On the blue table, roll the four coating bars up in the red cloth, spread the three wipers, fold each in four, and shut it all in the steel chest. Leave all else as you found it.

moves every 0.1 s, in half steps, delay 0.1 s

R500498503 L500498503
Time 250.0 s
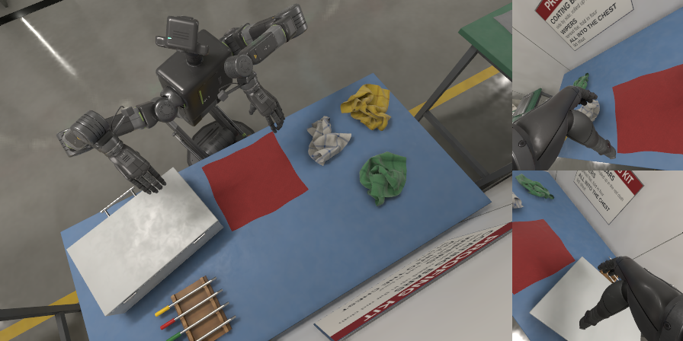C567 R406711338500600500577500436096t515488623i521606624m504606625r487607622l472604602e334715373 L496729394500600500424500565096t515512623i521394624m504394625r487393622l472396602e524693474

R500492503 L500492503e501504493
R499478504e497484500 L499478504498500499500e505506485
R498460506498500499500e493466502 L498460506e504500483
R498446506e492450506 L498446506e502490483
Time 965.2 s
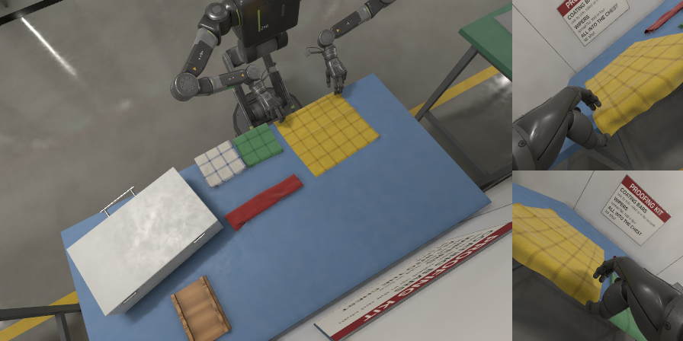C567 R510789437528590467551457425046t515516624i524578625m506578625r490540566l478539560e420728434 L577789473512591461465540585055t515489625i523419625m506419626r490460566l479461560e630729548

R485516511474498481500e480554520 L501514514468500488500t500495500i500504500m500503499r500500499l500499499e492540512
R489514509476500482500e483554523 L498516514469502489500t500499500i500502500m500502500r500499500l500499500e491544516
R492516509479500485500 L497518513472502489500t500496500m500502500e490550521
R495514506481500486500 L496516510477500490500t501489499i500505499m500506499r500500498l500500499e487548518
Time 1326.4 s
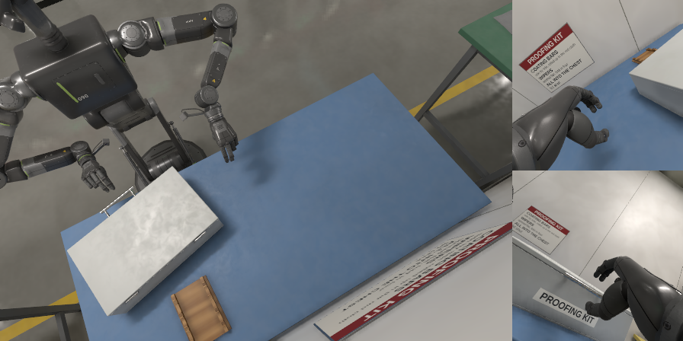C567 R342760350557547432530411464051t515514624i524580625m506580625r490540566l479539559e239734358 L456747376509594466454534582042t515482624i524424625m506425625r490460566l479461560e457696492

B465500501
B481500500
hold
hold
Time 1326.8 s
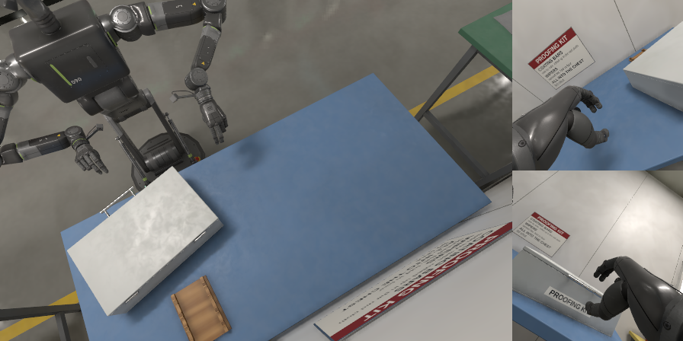C567 R334759363557546432530411465051t515514624i524580625m506580625r490540566l479539559e235733366 L449746389509593465454535581042t515482624i524424625m506425625r490460566l479461560e452697499

hold
hold
hold
hold
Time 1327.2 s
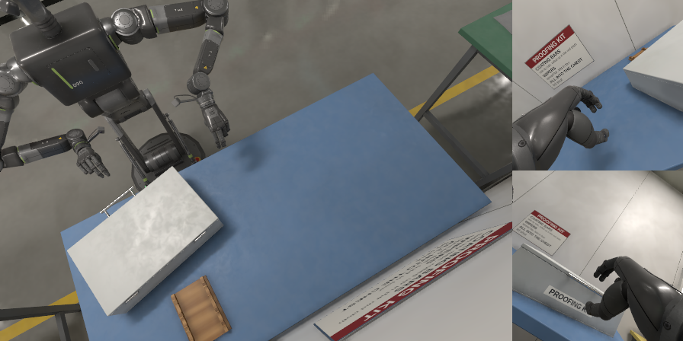C567 R336760360557547433530412464051t515514624i524580625m506580625r490540566l479539559e235733366 L451747386509594466454534582042t515482624i524424625m506425625r490460566l479461560e452697499

hold
hold
hold
hold
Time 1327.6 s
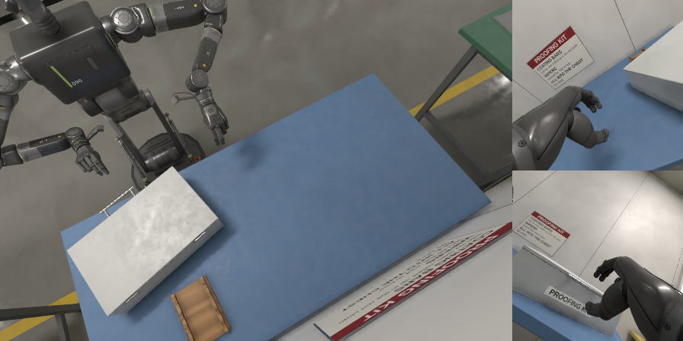C567 R336760361557547432530412464051t515514624i524580625m506580625r490540566l479539559e235733366 L450747387509594466454534582042t515482624i524424625m506425625r490460566l479461560e452697500

hold
hold
hold
hold
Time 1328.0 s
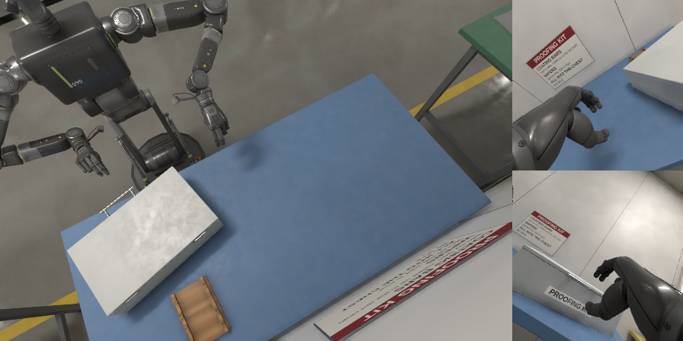C567 R336760361557547432530412464051t515514624i524580625m506580625r490540566l479539559e235733366 L450747387509594466454534582042t515482624i524424625m506425625r490460566l479461560e452697499

hold
hold
hold
hold
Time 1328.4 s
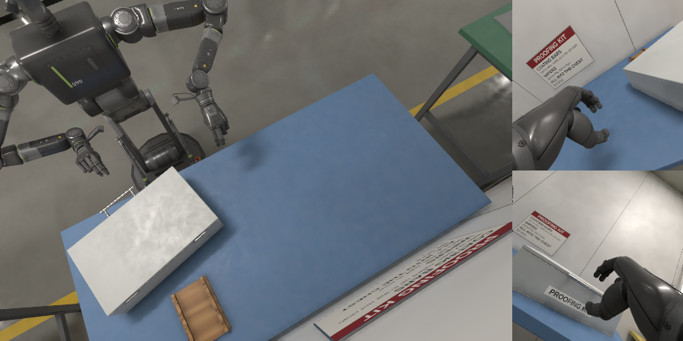C567 R336760361557547432530412464051t515514624i524580625m506580625r490540566l479539559e235733366 L450747387509594466454534582042t515482624i524424625m506425625r490460566l479461560e452697499

hold
hold
hold
hold
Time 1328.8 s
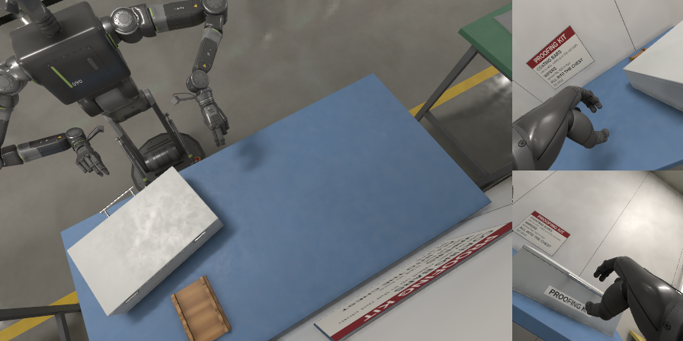C567 R336760361557547432530412464051t515514624i524580625m506580625r490540566l479539559e235733366 L450747387509594466454534582042t515482624i524424625m506425625r490460566l479461560e452697499

done
